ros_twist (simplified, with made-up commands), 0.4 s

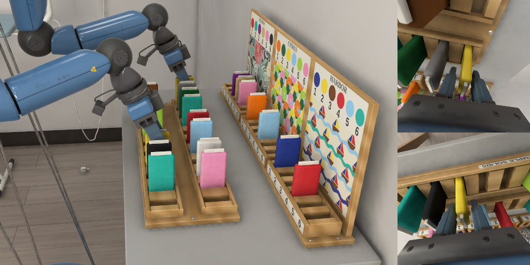R 394 -116 927, 42 0 -91, 0 100 0, 33. L 505 247 926, 42 0 -91, 1 100 0, 33. Base. Camera 314 -1052 1412, 16 88 -44, 99 -16 3

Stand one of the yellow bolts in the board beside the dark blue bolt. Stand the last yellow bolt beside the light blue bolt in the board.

right_twist: {linear: {x: 0.001, y: -0.001, z: -0.006}, angular: {x: 0.00, y: 0.00, z: 0.00}}
right_gripper: {position: 0.033}
left_twist: {linear: {x: -0.002, y: 0.001, z: -0.007}, angular: {x: 0.00, y: 0.00, z: 0.00}}
left_gripper: {position: 0.033}
cmd_vel: {linear: {x: 0.000, y: 0.000}, angular: {z: 0.000}}
